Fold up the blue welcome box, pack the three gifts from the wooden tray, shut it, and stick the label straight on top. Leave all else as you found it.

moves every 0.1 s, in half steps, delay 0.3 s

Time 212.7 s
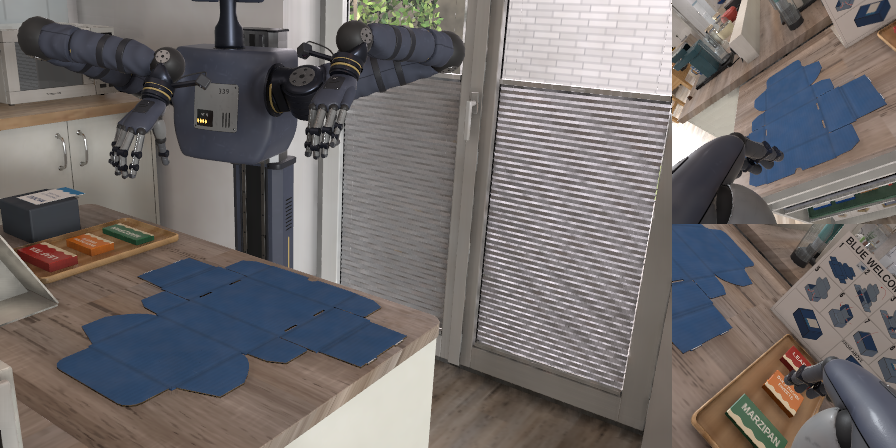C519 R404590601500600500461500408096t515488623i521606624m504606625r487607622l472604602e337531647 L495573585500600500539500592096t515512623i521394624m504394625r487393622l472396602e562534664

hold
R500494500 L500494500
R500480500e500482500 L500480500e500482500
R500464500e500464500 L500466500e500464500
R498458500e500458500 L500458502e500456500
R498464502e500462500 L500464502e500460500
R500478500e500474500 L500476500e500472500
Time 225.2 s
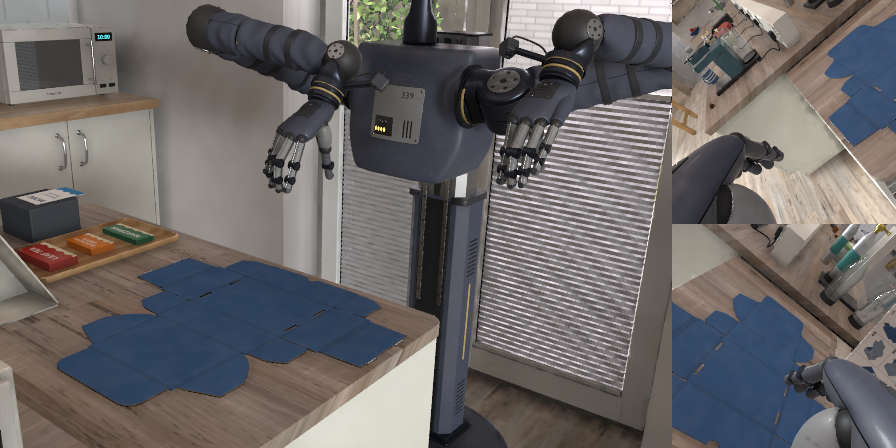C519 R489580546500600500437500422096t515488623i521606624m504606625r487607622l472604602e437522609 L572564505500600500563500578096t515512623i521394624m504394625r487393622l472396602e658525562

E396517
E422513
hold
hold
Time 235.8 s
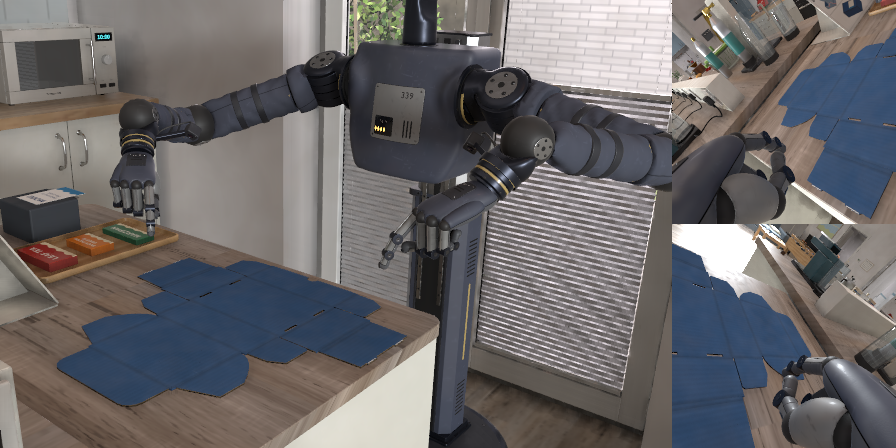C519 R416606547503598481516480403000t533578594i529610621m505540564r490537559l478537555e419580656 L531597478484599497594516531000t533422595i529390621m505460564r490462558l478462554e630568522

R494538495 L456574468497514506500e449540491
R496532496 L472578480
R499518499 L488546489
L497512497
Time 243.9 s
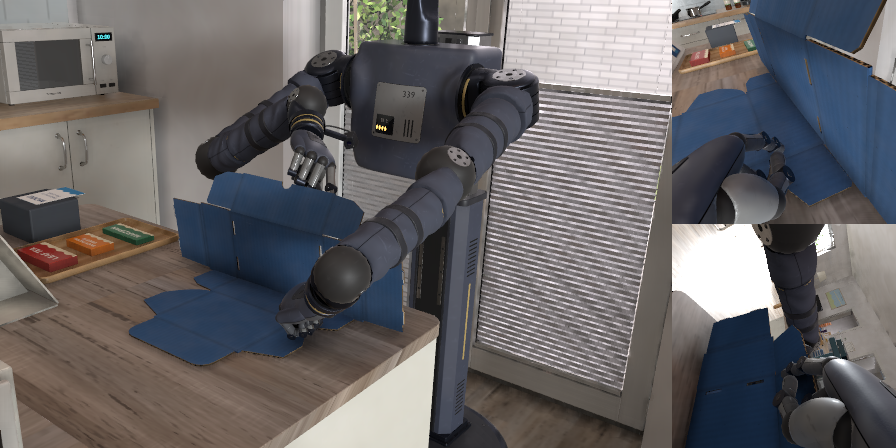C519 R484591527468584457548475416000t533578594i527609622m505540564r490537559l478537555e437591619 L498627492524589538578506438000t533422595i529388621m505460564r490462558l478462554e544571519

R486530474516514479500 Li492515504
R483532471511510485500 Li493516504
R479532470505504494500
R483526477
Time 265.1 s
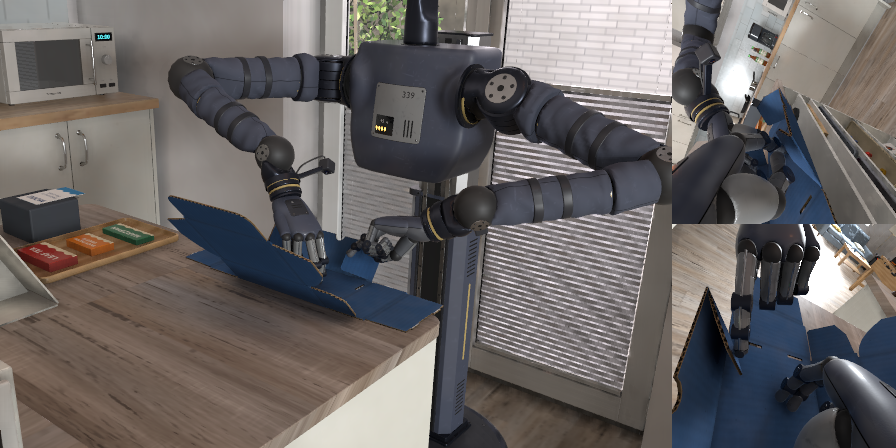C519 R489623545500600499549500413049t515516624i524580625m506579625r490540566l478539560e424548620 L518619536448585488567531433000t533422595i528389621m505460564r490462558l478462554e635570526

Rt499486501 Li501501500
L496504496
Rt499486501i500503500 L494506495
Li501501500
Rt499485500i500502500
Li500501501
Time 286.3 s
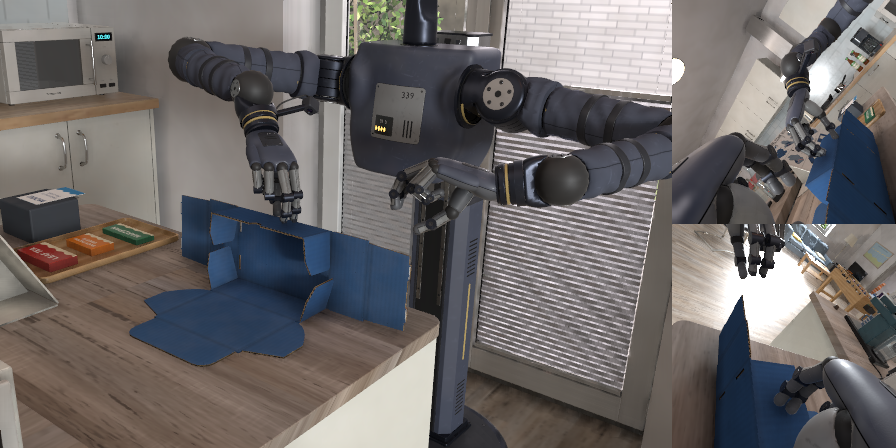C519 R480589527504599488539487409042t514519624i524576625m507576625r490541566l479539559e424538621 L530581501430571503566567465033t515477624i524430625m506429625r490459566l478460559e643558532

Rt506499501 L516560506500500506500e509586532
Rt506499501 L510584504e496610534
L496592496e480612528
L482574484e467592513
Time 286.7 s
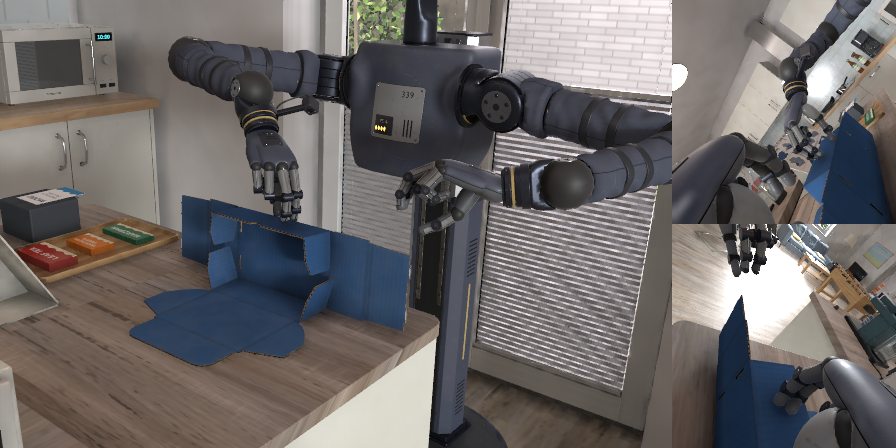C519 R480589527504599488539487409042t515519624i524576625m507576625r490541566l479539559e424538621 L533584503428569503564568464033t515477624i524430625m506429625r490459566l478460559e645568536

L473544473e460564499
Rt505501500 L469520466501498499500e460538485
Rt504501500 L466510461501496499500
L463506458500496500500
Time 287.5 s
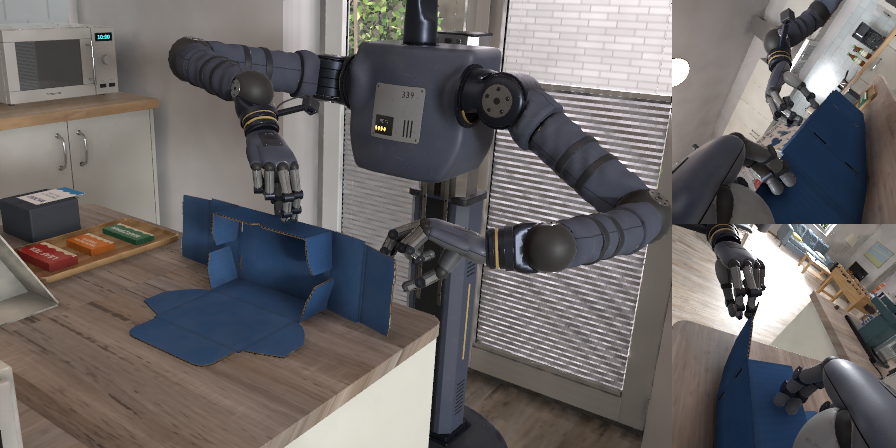C519 R480589527504599488539487409043t516518624i524576625m507576625r490541566l479539559e424538621 L525602494427568501563569466033t515477624i524430625m506429625r490459566l478460559e630593534

Rt503502500 L437504475514496491500
Rt503502500 L431506480519500485500m500499500
L429504486526502480500e434482456
L433504493529504477500
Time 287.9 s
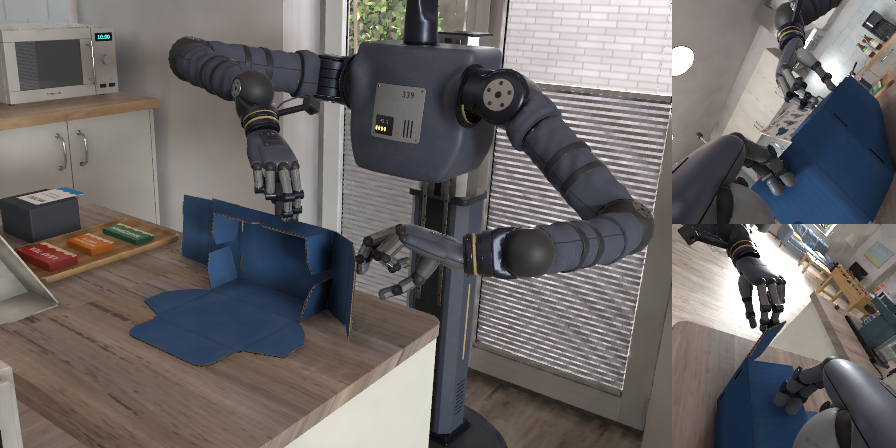C519 R480589527504599488539487409043t515518624i524576625m507576625r490541566l479539559e424538621 L514602488428570502566569472032t515477624i524430625m506430625r490459566l478460559e619595528

Rt504501501 L446504500529504475500
L453504504529506475500m500498500
L455502505529506475500
L466504504520504481500
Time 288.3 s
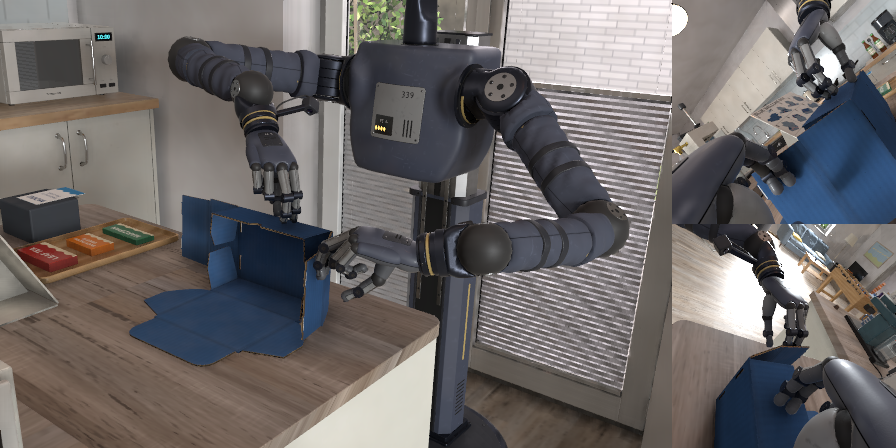C519 R480589527504599488539487409042t515519624i524576625m507576625r490541566l479539559e424538621 L500603487440578518576563483032t515477624i524430625m506430625r490459566l478460559e604591519

L484504499i500499500m500500501
Rt505500501 Lm500501500
Li500498500
hold
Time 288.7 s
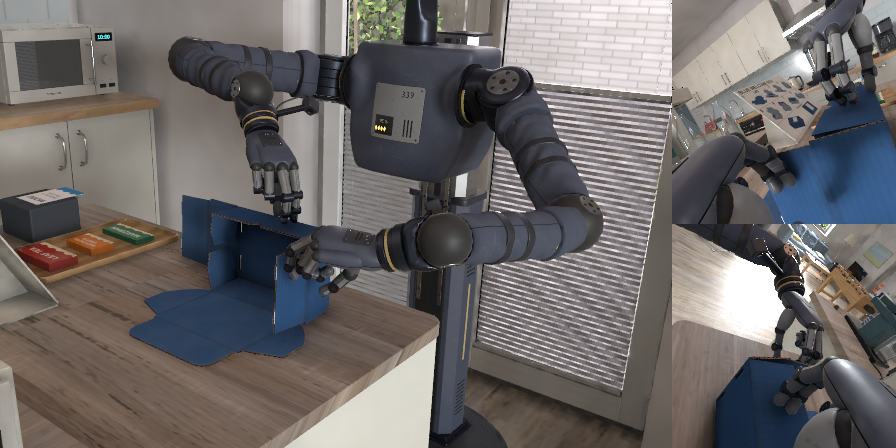C519 R480589527504599488539487409042t515519624i524576625m507576625r490541566l479539559e424538621 L493603489453581534584553490033t515477624i524431625m506428625r490459566l478460559e595588516

Rt505500501 Li500498500
L498504496501500499500
L498504493
Li500498501
hold
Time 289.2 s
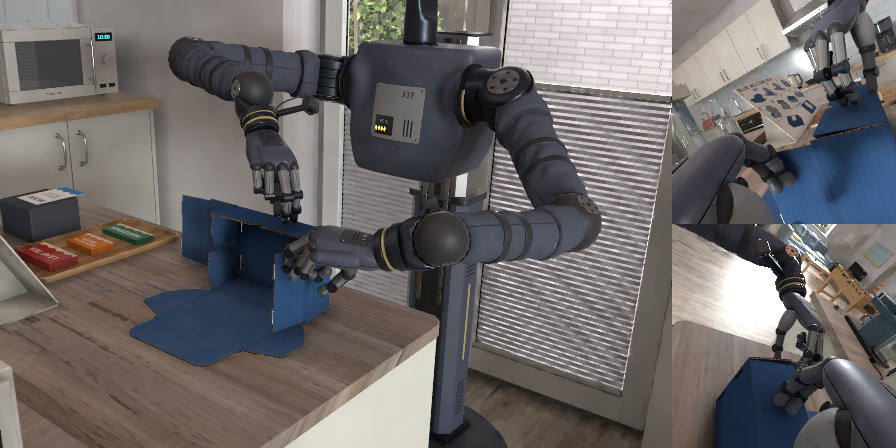C519 R480589527504599488539487409042t515519624i524576625m507576625r490541566l479539559e424538621 L493603489453581534584553490033t515477624i523430625m506429625r490459566l478460559e595588516

L497504497
Li501499500
L496504499503500497500
L486506509511504488500
Rt505500501 L477506519520508478500
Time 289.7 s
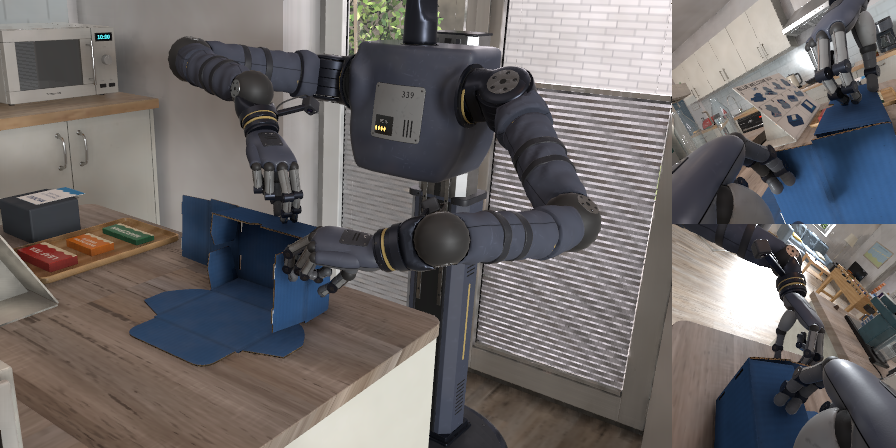C519 R480589527504599488539487409042t515518624i524576625m507576625r490541566l479539559e424538621 L493603489453582534584553490033t515477624i523429626m506429625r490459566l478460559e595588516

L470506524524508473500i500499500
L470508524523508472500
L474510528523512472500
L476512532520514472500
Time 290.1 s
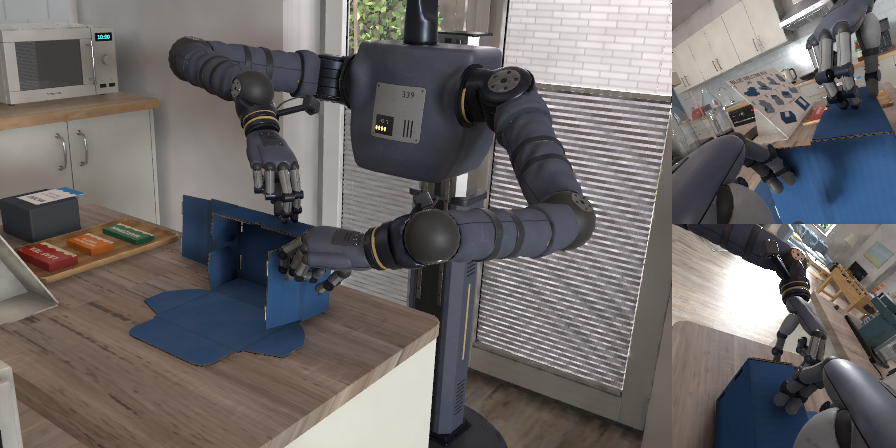C519 R480589527504599488539487409043t515518624i524576625m507576625r490541566l479539559e424538621 L491603492464582544589544492033t515477624i524429625m506429625r490459566l478460559e589585514

Rt504502501 L482514535513516474500i501496501
L492516536503518476500i501496501
L507520534495518479500i501497500e490484493
L516522533491518481500
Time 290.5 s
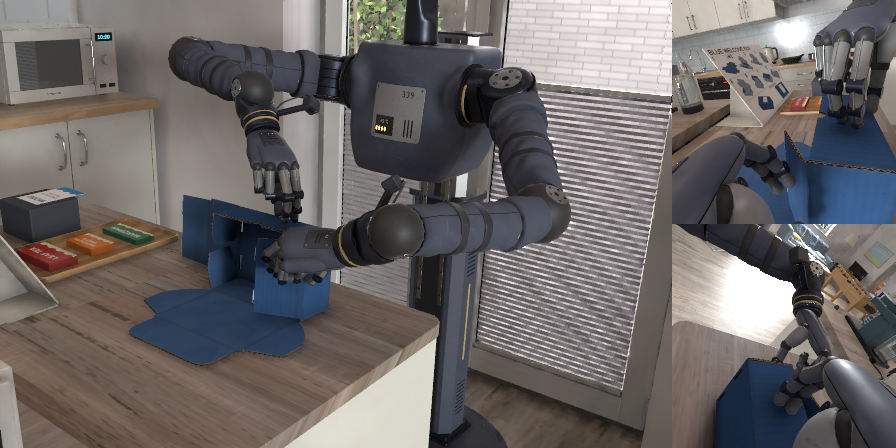C519 R480589527504599488539487409044t516517625i524576625m507576625r490541566l479539559e424538621 L487604499484579559596527490033t515477624i523430625m506429625r490459566l478460559e578582512

L525522529490518478500i500501500
Rt501503500 L528520523492516479500i499500500
L519514509t502484497i499508499m500507498r500500498l501500499
Rt501503500 Lt502477494i499513498m500510497r500500497l501500497
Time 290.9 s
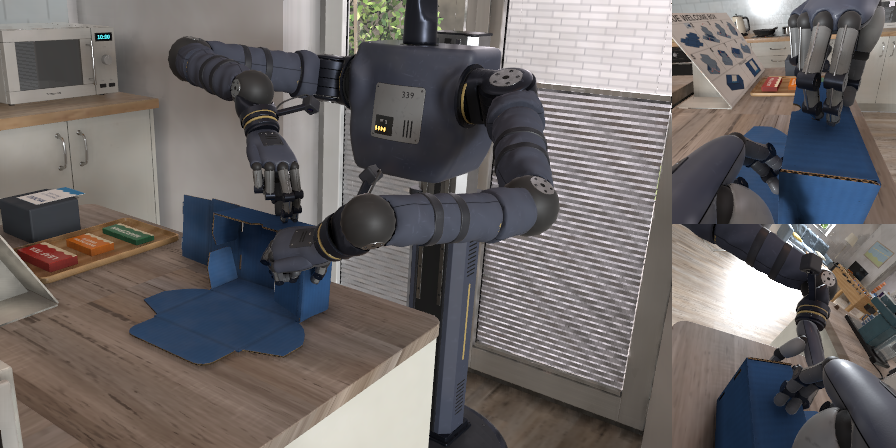C519 R480589527504599488539487409044t517517625i524576625m507576625r490541566l479539559e424538621 L489608507504583556597511477037t514478625i524425625m506429625r490459566l478460559e577579511

Rt501502500 L503504494501502499500t503470489i499517496m499515495r500500497
L500502492t503474489m499513495r500500497l501500498
Lt504476489m499512495r500500497l501500498
L494500492500498500500t504475488i499509497m500513494r500500497l500500498
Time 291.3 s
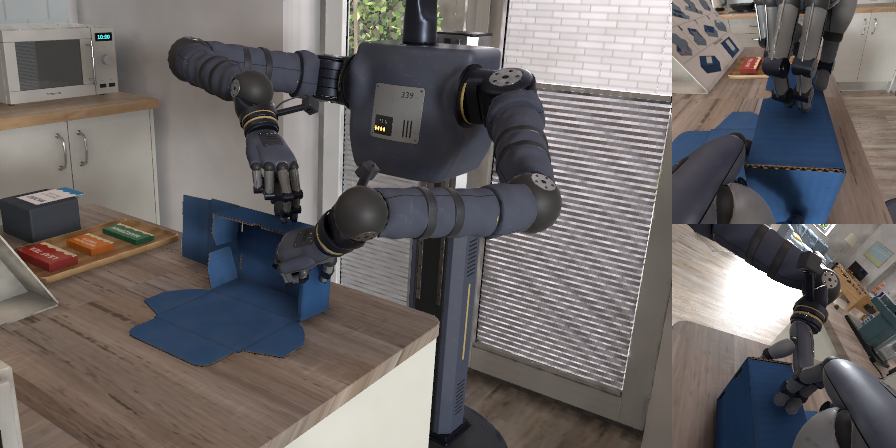C519 R480589527504599488539487409042t515519625i524576625m507576625r490541566l479539559e424538621 L493610509514583553596503471021t515468623i523432625m506433624r490459564l479460557e577579511

L495500490t505471487i498513496m500517493r500500497l500500498
L495500490i498514496m499518493r500500497l500500498
Rt504501501 L495500490l500499498
Lt504470486r500499498l500499498
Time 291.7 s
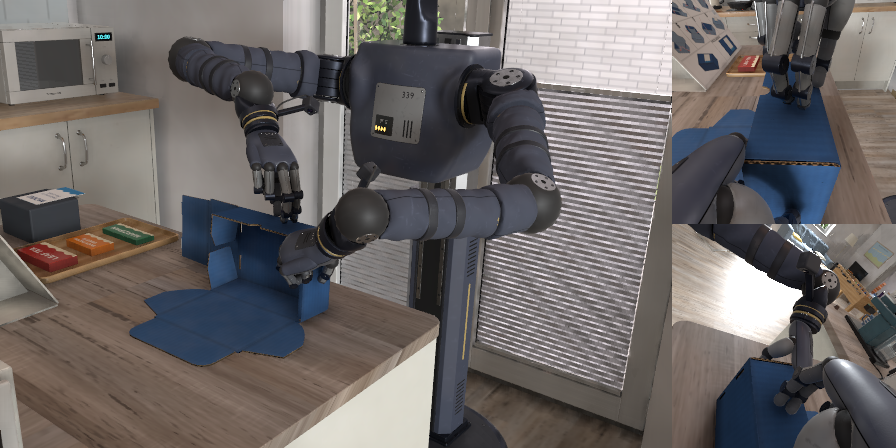C519 R480589527504599488539487409042t514519624i524576625m507576625r490541566l479539559e424538621 L494610509515583554596502471015t515465622i523435624m506435624r490460561l479460555e577579511

Rt505500501
hold
Rt506499501 Lt505470486m500518492r499499499l500499499
hold
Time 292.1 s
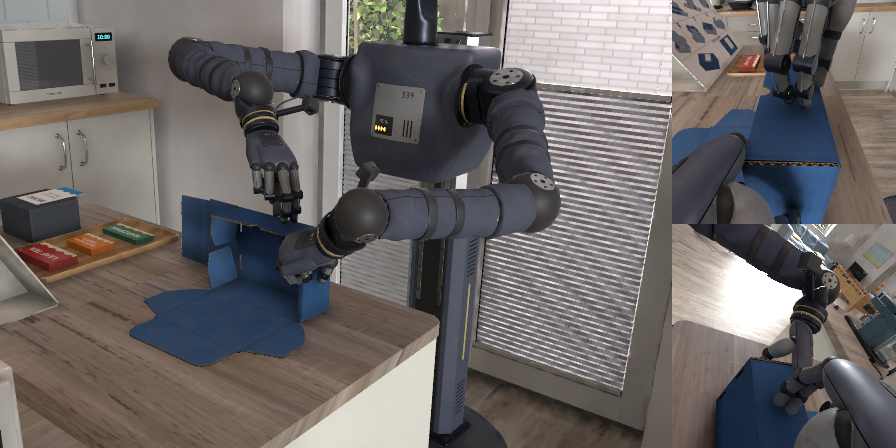C519 R480589527504599488539487409041t514520624i524576625m507576625r490541566l479539559e424538621 L494610509515583554596502471014t515465622i523436624m507436624r490458557l478459551e577579511

hold
R500510497t506497501i500502500m500501500 Lr500499499
R501490501t506495501i500503500m500503500
R501472511499500499500t505493500
R499458531499498499500t499496500
R497460560500496500500t496499500
R497468581501494501500i500501500 L502500504497500500500
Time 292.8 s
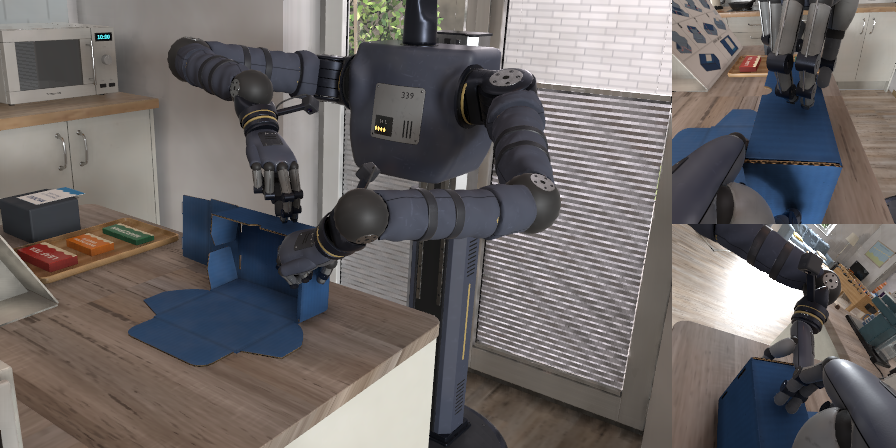C519 R480588527505599488539487409046t519517625i524578625m507578625r490541566l479539559e424537622 L493610507514583554596503471014t516465623i523436624m508436624r490457556l478458551e577579511

R494472589504492501500e478482572 L503498511485504505500
R494474592504492501500t499500499e481486574 L508494521472506507500t503473488i499512497m498517493
R496472594504492501500e484488577 L513494528465508509500t502480492i499508498m498513494r500499499
R497474586504492501500 L516496530464508507500t502477491i499508498m498513494
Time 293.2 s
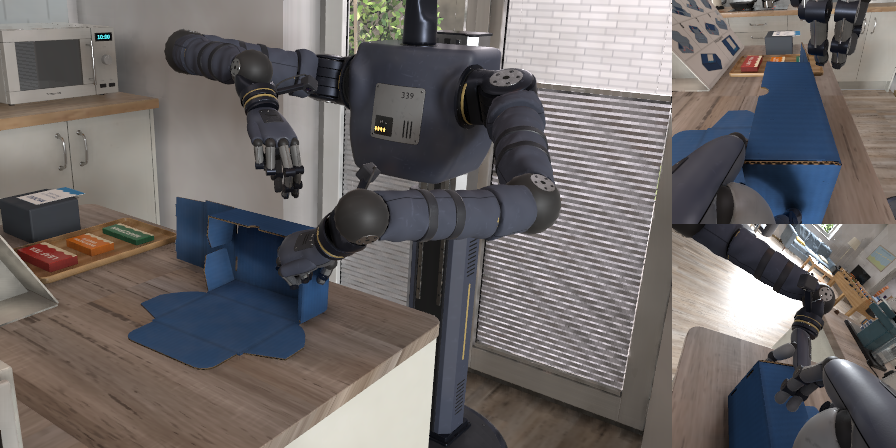C519 R479580541504599489542488410050t516514625i524579625m507579625r490541566l479539559e419533635 L493610508514584552596502471014t516465623i523436624m507436624r490457556l478458551e579578511

R497484554 L514500529465508509500
R498496517503498500500 L513502528467508513500t503472488i499509497m499513494
L514504526467508513500t504468485i499511497m499514494
L515504525467508513500t504466484i499511496m500514494
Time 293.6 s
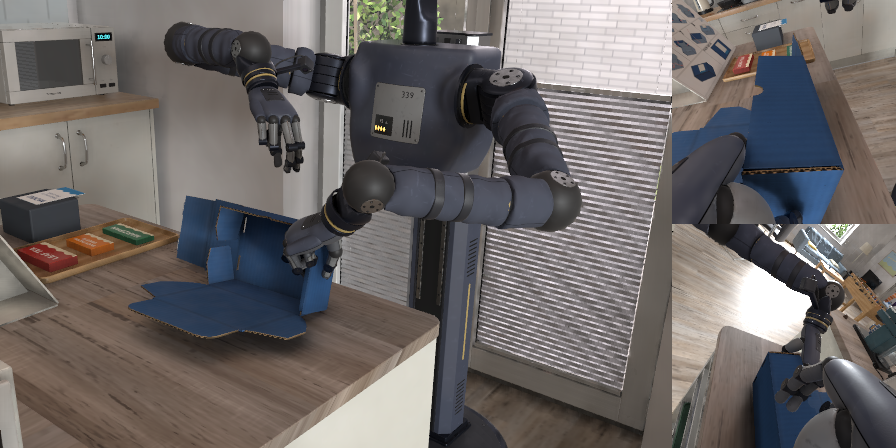C519 R478574560504600491547490412050t515514624i524579625m507579625r490541566l479539559e416532649 L496608513510595528594500465015t515467623i523437624m506437623r490457556l478458551e588577510

L514506526465508514500
L515508528467508516500t503467484
L517510526468508514500
L517512523468508514500
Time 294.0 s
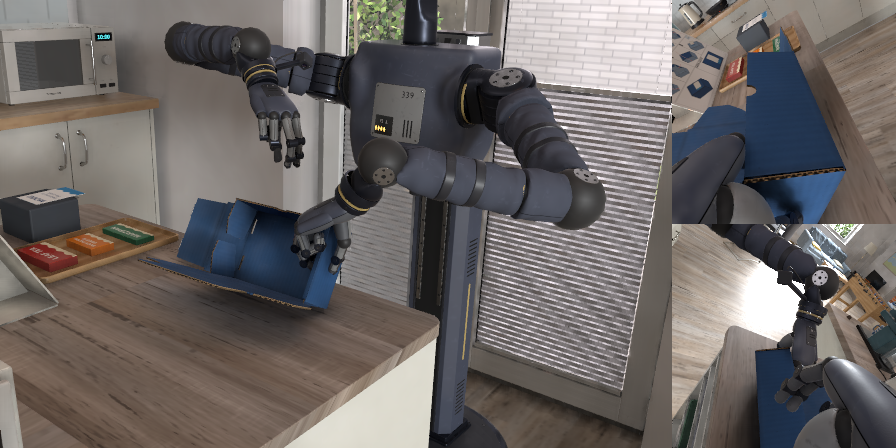C519 R478574560504600492547491412050t515514624i524579625m507579625r490541566l479539559e416532649 L498608517501600503591501459015t516467624i523437624m506438623r490457556l478458551e597576511

L518514522468508514500
L519516523468508514500
L521518522467508516500
R500506503499498501500 L519518520468510517500t500466483m499513495
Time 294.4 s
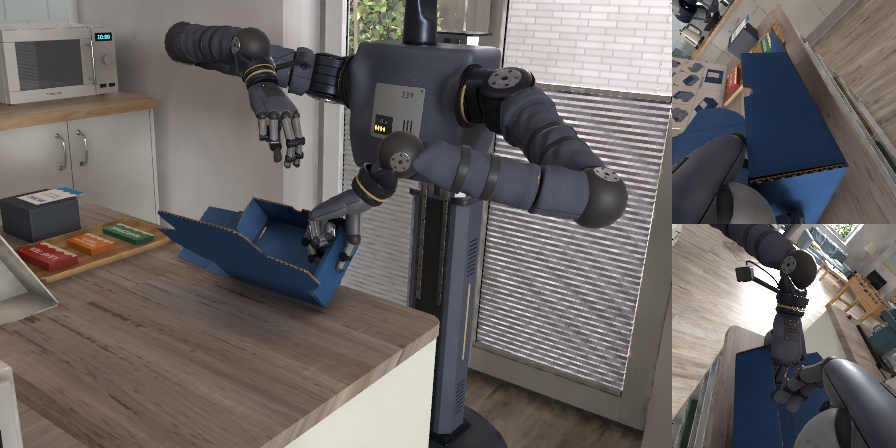C519 R478574560504600492547491412050t515514624i524579625m507579625r490541566l479539559e416532649 L501609522488597478589501454015t518467624i523437624m507438623r490457556l478458551e606576513

R500534521493494510500t500507500i500497500m500497500 L519520518470508516500
R496564540488488516500t500503500 L519520518470508516500
R495578550482484519500t500507500i500496500m500496500 L518522516470508518500t498467484
R497576548482484519500t501518497i499490499m499490498r500500498l500501498 L516524515470508518500
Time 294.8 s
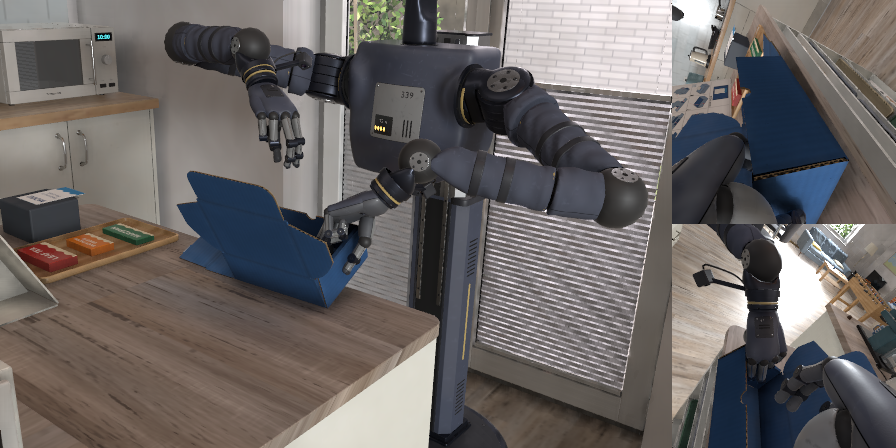C519 R478575561503600491548491413050t515514624i524579625m507579625r490541566l479539559e416533651 L504612526473586458585501448014t519467624i523436624m506439623r490457556l478458551e615577517

R500548530489490512500t500505500i500497500m500497500r500499500l500501500 L518524513470508518500
Rt499496500i500501500m500501500r500500501l500500501 L518522513471508517500
Rt499490502 L512514508482504511500
L504508501t496468484i499514496
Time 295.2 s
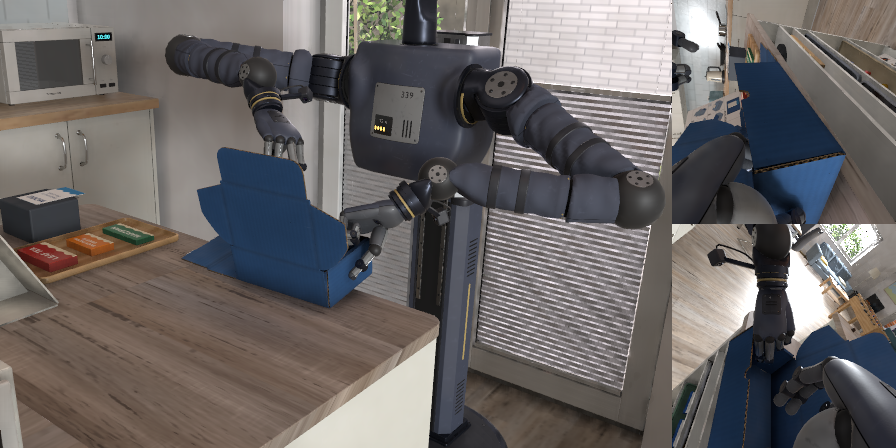C519 R477591570491597479559488420028t516528623i523571625m506571624r490540565l479539558e414541660 L507616529459570442582501443014t519466623i523435624m506439623r490457556l478458551e624580523

hold
hold
R517516461503496503500t500498499i500502500m500502500e502490445
R535532421504490504500t500497499i500503500m500503500
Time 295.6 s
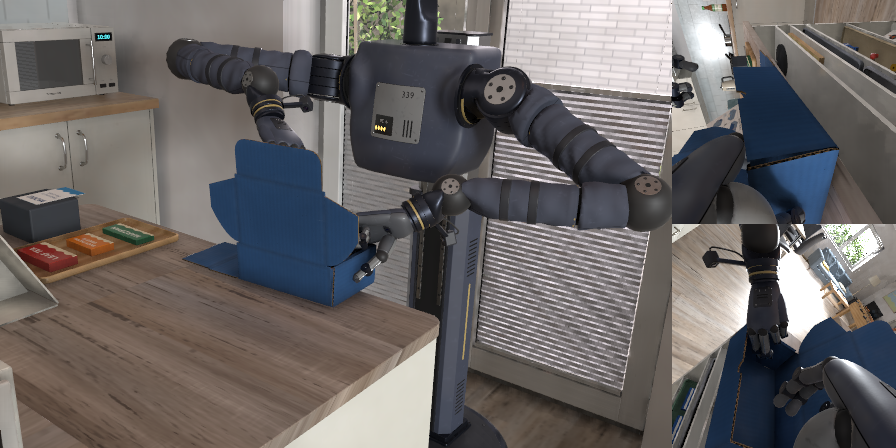C519 R477591570491597478559488420040t515519625i523574625m506574625r490540566l479539560e414541660 L509617530452560436581501441014t519465623i523435624m506439624r490457556l478458551e627581525

R542538403506488505500t500496500i500504500m500504500
R540540409504490504500i500503500m500504500 Lt495469484
R531550425503492503500t500498500
R519566444501494501500 L500506497497500497500
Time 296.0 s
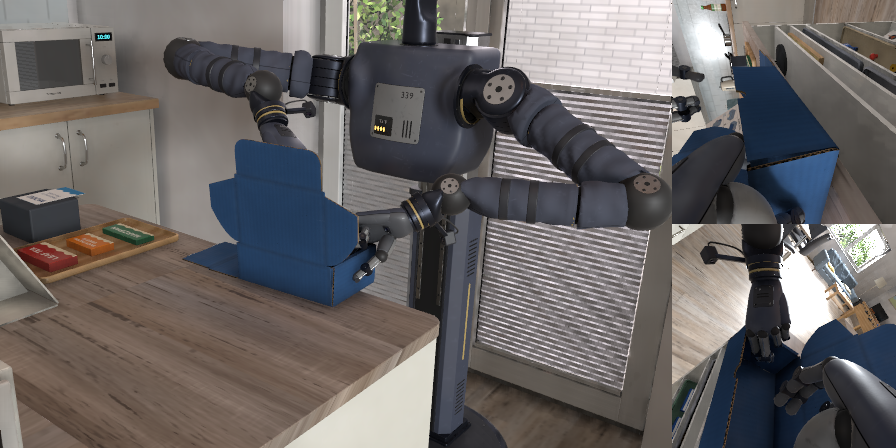C519 R481596560490598480563491423044t515517624i523577625m506576625r490540566l479539560e416541641 L509617530452560436581501441014t519465623i523435624m506438624r490457556l478458551e627581525

R505584464e512548460
R496594480e508552480 L501506496500500497500
R494580492 L500504494512498490500t494469484
R496558496 L498500493523496481500
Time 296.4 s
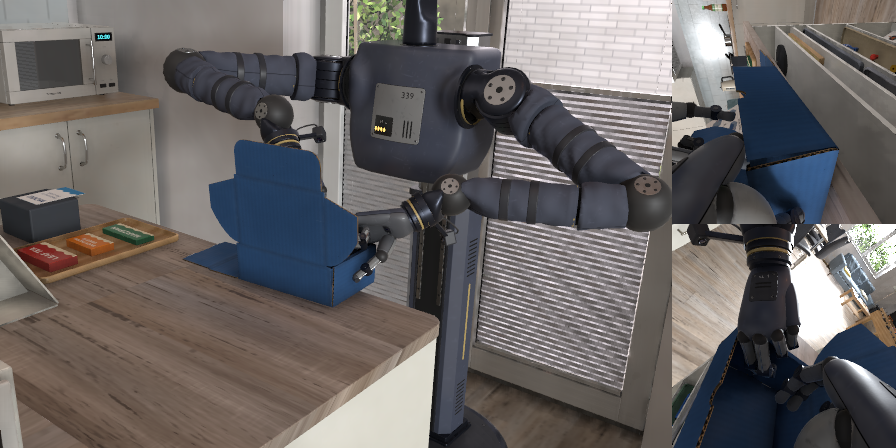C519 R487608545488598483567495426050t515515624i523579625m506579625r490540566l479539560e421548626 L509617530452560436581501441014t518465623i523435625m506438624r490457556l478458551e627581525

R498540496 L497498492530496476500
R497536497 L498496493532496477500
R496536499 L497496492532494477500
R493536499t503502501 L495496490533494476500e468482476
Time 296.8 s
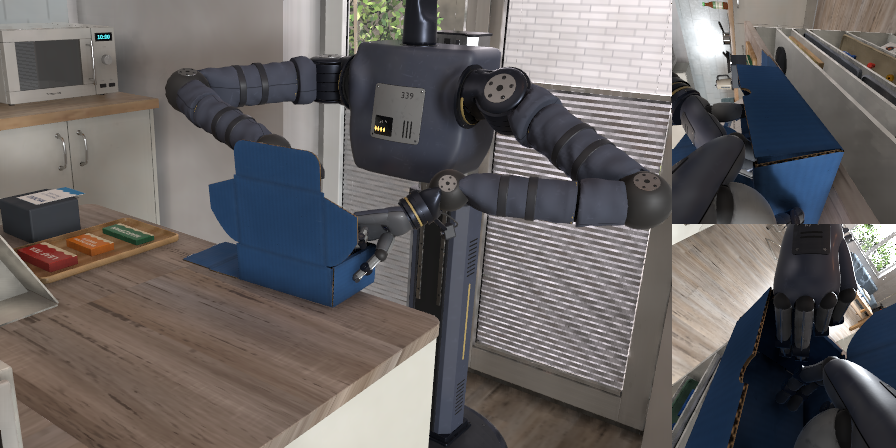C519 R487623543489598482567494426051t514513624i523579625m506580625r490540566l479539560e422556624 L509617530458571443582502442014t517465623i523435625m506438623r490457556l478458551e624578522

L495496490533496476500
Rt504503502i501501500 L494496489530496476500
Rt505504502 L492496490527494476500
L491496492521494474500t499478490i499510497m500512496
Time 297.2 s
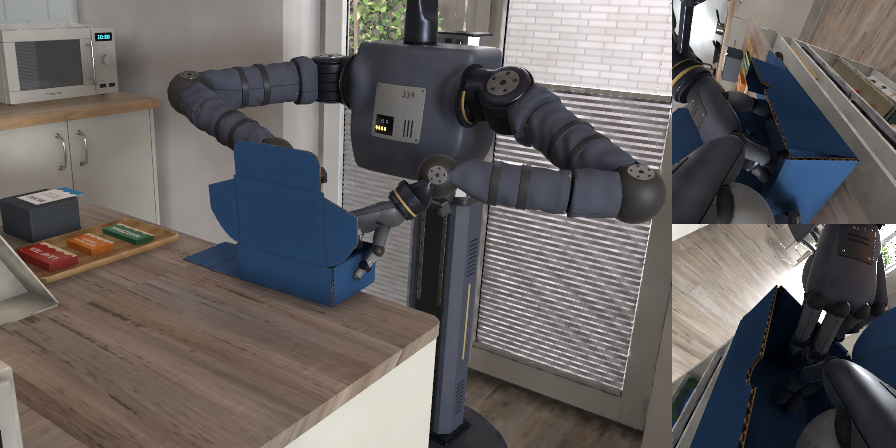C519 R487623543487598482567495426052t512512623i523578625m506580625r490540566l479539560e422556623 L509616530472588461584502446013t514464623i524435625m506437624r490457556l478458551e618575517

Rt506504501 L490496496506492470500t500492497i500502499m500504499
Rt507505501i501502501 L487496499492492471500t501501500i500498500m500499500
L490498499491494481500t501502500i500496500m500497500
R493536499498498496500t507504501i500501501 Lt501503500i500495501m499496500
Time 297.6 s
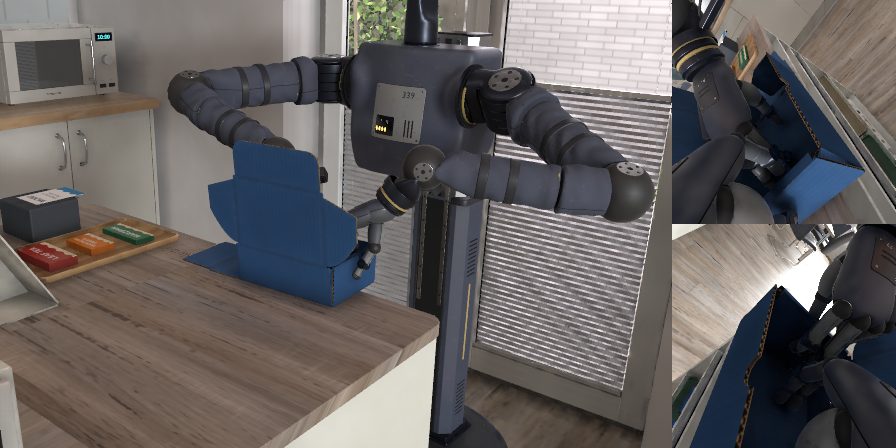C519 R487623543486598483567496426052t512512624i524579625m506580625r490540566l479539560e422556623 L509616530490597476586497450012t512464623i524437625m506437624r490457556l478458551e609575514

Lt503488497i499504499m500504499r500503509l501502508
Rt507503501i499499500m501504500 L494504495499500499500t505474491i498513497m499511496r500503507l501502506
Lt506465484i497518494m499517493r500501502l500501502
Ri499500500 Lm499517492l500500498
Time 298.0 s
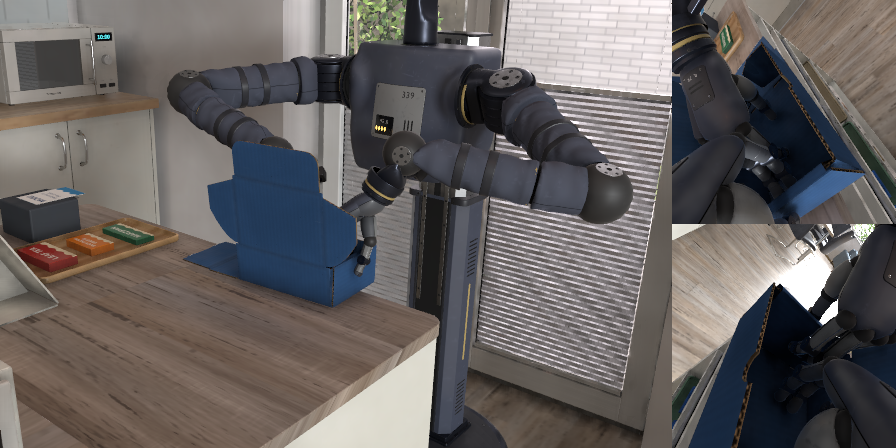C519 R487623543487598483567496426049t514515624i525581626m506577625r490540566l479539560e422556624 L509615530501596471587485453019t513468623i524432625m506436624r490457556l478458551e604575512

Rt508504501i499500500 L494504495504502504500
L494502495511504515500i499508498m499511495r500499497l501499498
Rm500499500 L497502494515506522500l501499498
Rt506504500 L498500493515508525500m499512494r500499497l500499498
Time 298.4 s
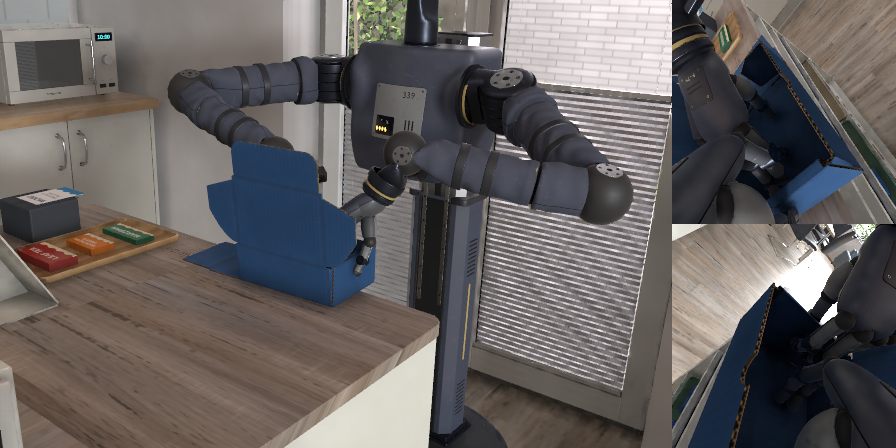C519 R487623543487598483567496426052t513513625i524579626m506581625r490540566l479539560e422555623 L510615530501596471587485453004t514461622i522442622m506442623r490459560l478460555e605575512

Rt503507500i500498500m500498500r500500499l500500499 L497500494515508525500i499509496l500499498
Rt503511499i500496500m500496500r500500497l501500497 L495500493514508526500t504473486m500514493r499499498
Rt503512499 L497498494515508528500
Rm500497499r500500497l501500497 L497498494517506526500
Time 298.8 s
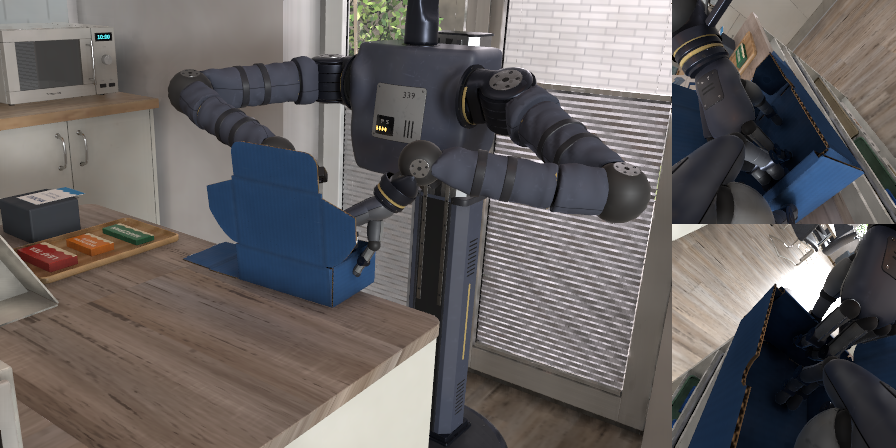C519 R487623543486598483568496427052t513512625i523578625m507580625r490540566l479539560e422556623 L510615529485597481585503448004t514460622i522441624m505441624r490458557l479459552e615574516

Rt503510500i500497500r500500497l501500497 L497498494517506526500
Rt503508500i500498500m500501500r500500497 L496496496515508528500
Rt503506500i500499500l500501498 L494496495512506522500
Rt503505500m500502501r500501499 Lt503475487i499511496m499515491
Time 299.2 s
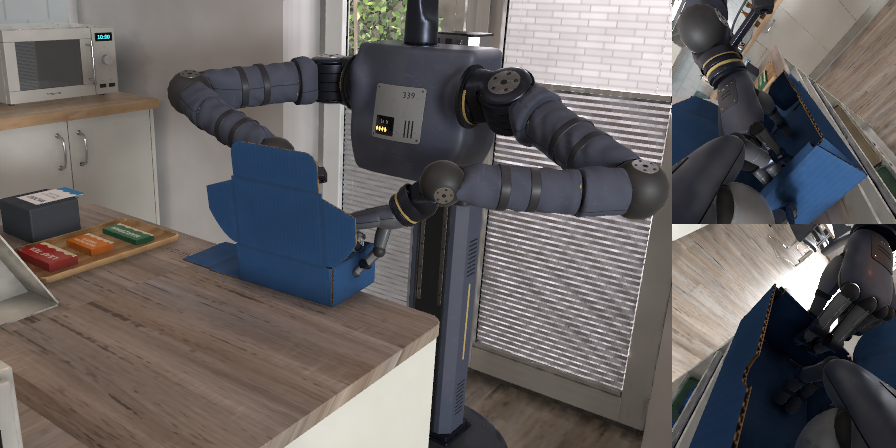C519 R487623543487598482568496426050t513513624i523578626m507576624r490540563l479539556e422556624 L510615529467594493580524445003t514459621i522441624m506440624r489457556l478458551e623574520

Rt503505500r500501500l500501501
Rt503504500i501500500m500501500r500501501l500500502
Rm500501500r499500502
R490528499i501501500r499500502l500499502 L493498499
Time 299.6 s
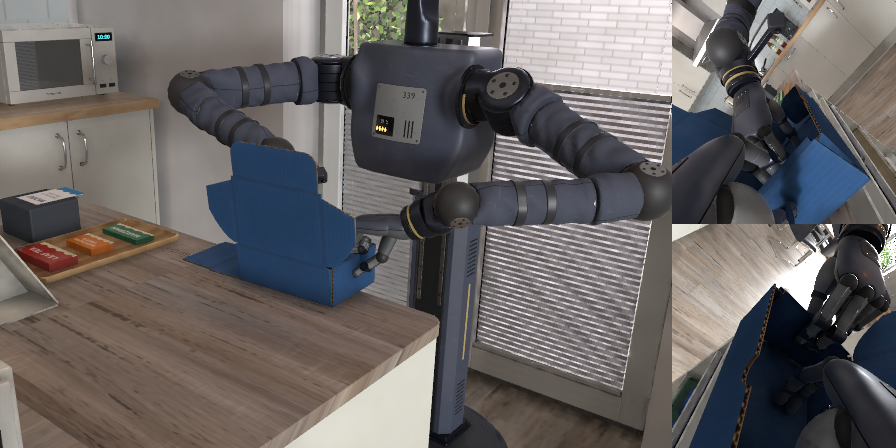C519 R487623543487598482568495426051t512512624i523578625m507578625r491541560l479540554e422556623 L510615529457590501575536444003t514459621i522440624m507440625r489457556l478458551e625575521

R492516500r500500502 L493502499
R493510502500502497500r500500502 L493504499500502503500
R496510504500506497500l500500501 L493504499500506503500t502476488m499516490
R500510508500508497500t502504501i500499500 L494502500500508503500
R505510510499510499500t503504501r500500499 L494502500499510501500
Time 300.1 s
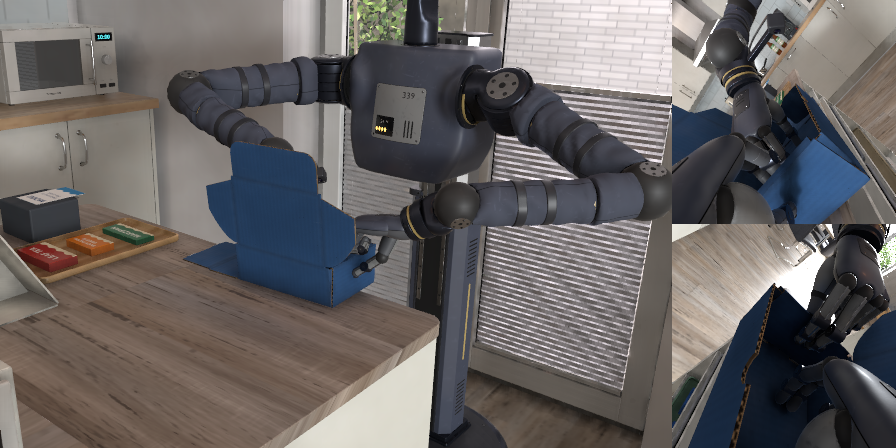C519 R487623543487598483567496426051t513512623i524579625m507578625r490541563l479539557e422556624 L510615529457590501575536444003t514458621i522440624m507440625r489457556l478458551e625576521

R503510508499508499500l501500499 L496502502499508501500
Lt501477489
Rt506502500
hold
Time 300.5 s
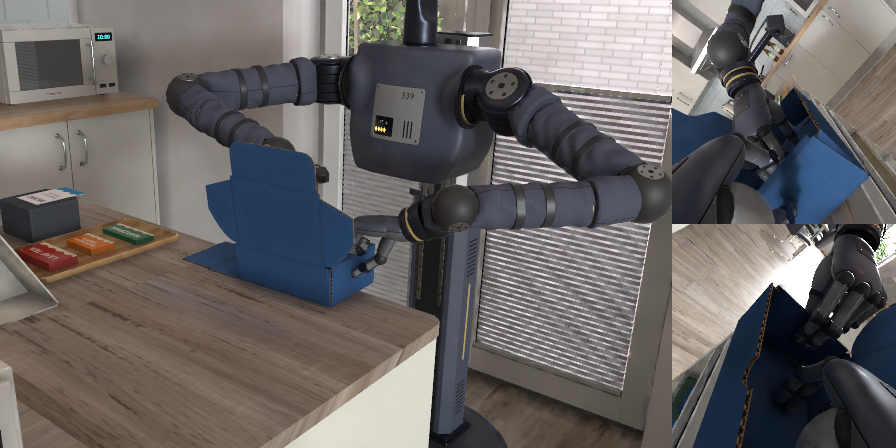C519 R487623544486598483563495422050t510514624i524579625m507578625r490541563l478539558e422558625 L510615529456590503571537440003t515458621i523440624m509440624r489457556l478458551e624577521

Rr500500501l500500501
R502504504t506501501m500501500
R502498504 Lt500477489i499511495m496517489
R503494506501504499500r500500501 L499504501500504500500
R506496511501508499500t504501500i500501500r500500502l500500502 L502502504500508500500t500481492i499510496m498516490
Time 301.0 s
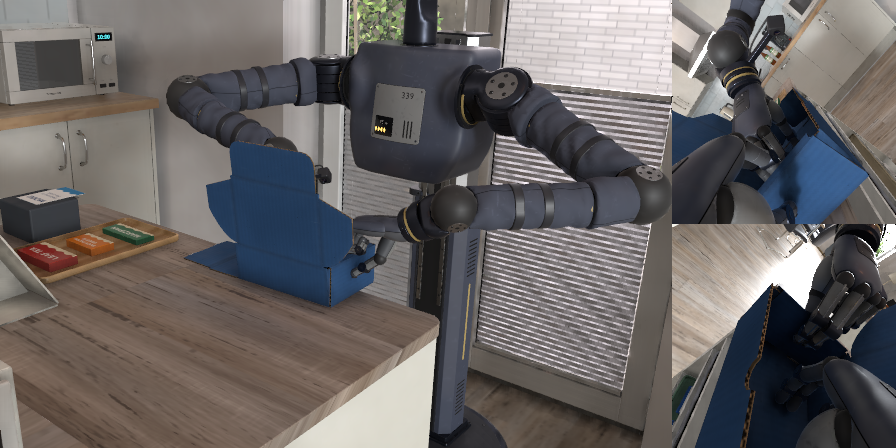C519 R487623544487598483562495422050t510514624i524578625m507579625r490541564l479539558e422558625 L510615529456590503571537440003t515458621i523440624m509440624r489457556l478458551e624577521

R509498511499508499500t501500500 L503502503501508501500t500489496i500506498m501513493l500500499
hold
Lm498514492
Lt501485494i499508497m499516491
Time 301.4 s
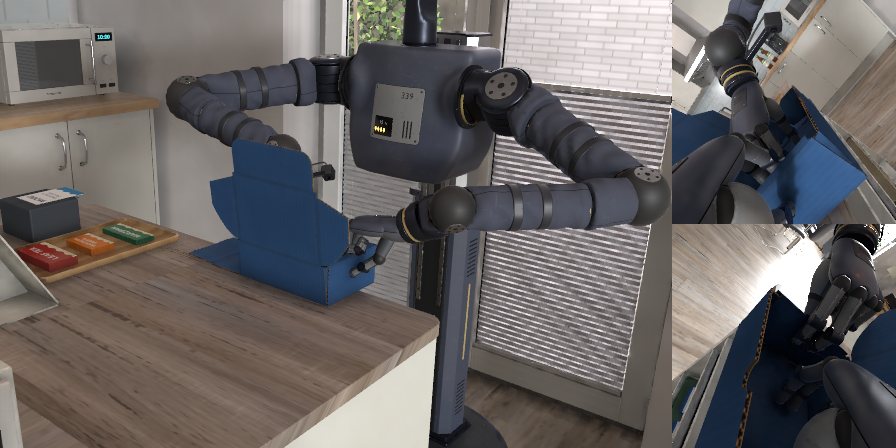C519 R488622546487598484559495419049t516515624i524579625m507579625r490541565l478539559e421559626 L510615529456590506568537437003t513458621i523439624m507439625r489457556l478458551e623578521

Lt500488496i499506498m500514492
R497500497501498501500 L500502500500496500500t502483493i499508497m500516490
R494500495501492501500 L499502501500490500500t502480491i498510496m500518489
R494508495500490500500 L500502503500490500500t503479490i498511496m499519488
R497522497 Lt503477490i498512496m498521488
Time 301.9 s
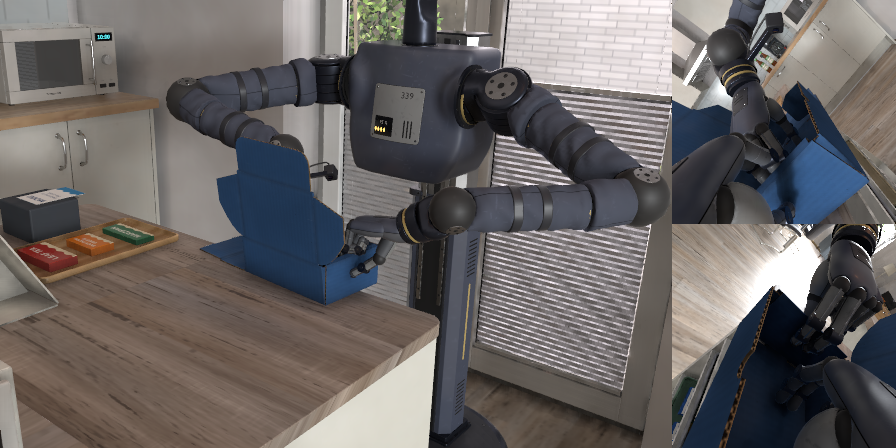C519 R489622546487598484559494419050t516515624i524579625m507579625r490541566l478539560e422559625 L510615529456590506568537437004t512458621i524439624m506439625r489457556l478458550e623578521

R499526499e501510499 L499502501500500494500t503478490
R497526500 L493502499502500480500
L490502499503502470500e461492475
L489504501501502466500
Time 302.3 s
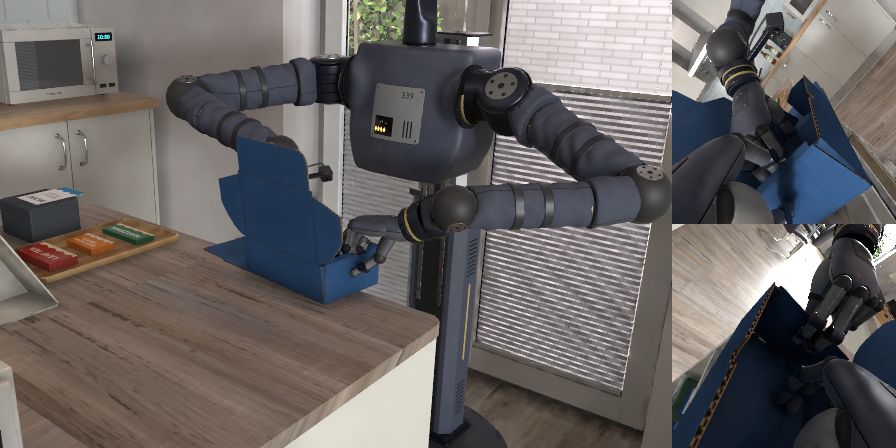C519 R488623546487598483563495422050t514514624i524579625m507579625r490541566l478539560e422558625 L510615530457590503571537440003t511457621i524440624m506438625r489457556l478458550e624577521

L490512502501500469500
L492522500502500474500t504476489
Rt503501501 L493534499502502477500
L493544499502502477500t508472485i497512495m498514494
